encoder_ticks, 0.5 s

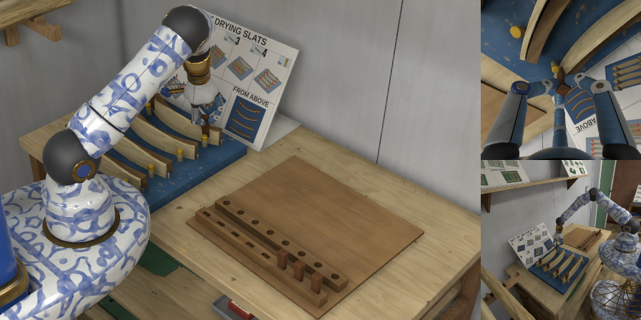R joints 11 52 42 94 -50 40 33, 587 174 117, 19 9 -98, 92 34 21, 14, tips 0 -12 143, 16 6 145, -15 6 145. Torso joints 560. Base. Camera -571 -1032 1240, 59 54 -60, 69 -73 2
2175,2640,2525,3121,1475,2503,2424,14,0,-12,143,16,6,145,-15,6,145,560,0,0,2048

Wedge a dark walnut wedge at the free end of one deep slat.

2171,2646,2521,3118,1472,2499,2426,18,0,-14,143,18,8,145,-16,6,145,560,0,0,2048
